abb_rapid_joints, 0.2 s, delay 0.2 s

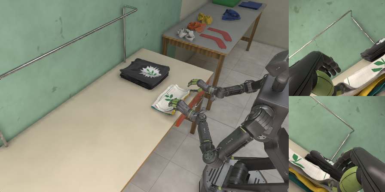R joints 27 38 -55 116 -43 -53 82, 552 -124 871, 82 8 -57, 57 6 82, 29, tips 15 25 124, 21 68 125, 4 69 125, -13 69 122, -28 71 109. L joints 31 41 -58 113 -43 -51 88, 566 137 872, 82 -9 -56, -56 6 -83, 29, tips 15 -25 124, 21 -68 126, 4 -68 125, -12 -68 121, -28 -71 109. Torso joints 339. Base. Camera 93 1306 1968, 40 -66 -63, -84 -54 3
T_ROB_R: MoveAbsJ [27.5,38.2,-54.9,115.5,-42.7,-53.1,82.0], vmax, fine, tool0;
T_ROB_R: g_MoveTo 29.0;
T_ROB_R: Set_thumb [15.4,24.7,124.0];
T_ROB_R: Set_index [20.7,68.5,124.9];
T_ROB_R: Set_middle [4.1,68.9,125.0];
T_ROB_R: Set_ring [-12.6,68.7,121.6];
T_ROB_R: Set_little [-27.8,70.7,109.5];
T_ROB_L: MoveAbsJ [31.2,41.3,-57.6,113.1,-43.0,-51.3,87.5], vmax, fine, tool0;
T_ROB_L: g_MoveTo 28.6;
T_ROB_L: Set_thumb [15.3,-24.8,124.3];
T_ROB_L: Set_index [20.8,-68.3,125.7];
T_ROB_L: Set_middle [3.8,-68.5,125.3];
T_ROB_L: Set_ring [-12.4,-68.5,121.2];
T_ROB_L: Set_little [-27.9,-70.8,109.3];
Set_torso [338.9];
Set_base [0.0,0.0,0.0];

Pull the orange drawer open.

T_ROB_R: MoveAbsJ [25.6,40.7,-56.0,121.1,-44.6,-56.4,82.5], vmax, fine, tool0;
T_ROB_R: g_MoveTo 29.3;
T_ROB_R: Set_thumb [15.1,24.2,123.9];
T_ROB_R: Set_index [20.6,69.2,125.0];
T_ROB_R: Set_middle [4.1,69.0,125.0];
T_ROB_R: Set_ring [-12.6,68.8,121.6];
T_ROB_R: Set_little [-27.8,70.9,109.5];
T_ROB_L: MoveAbsJ [27.9,43.9,-57.5,120.0,-44.6,-54.9,86.6], vmax, fine, tool0;
T_ROB_L: g_MoveTo 28.8;
T_ROB_L: Set_thumb [15.3,-24.9,124.3];
T_ROB_L: Set_middle [4.0,-69.1,125.2];
T_ROB_L: Set_ring [-12.4,-68.5,121.1];
T_ROB_L: Set_little [-27.8,-70.9,109.2];
Set_base [0.1,0.2,0.0];
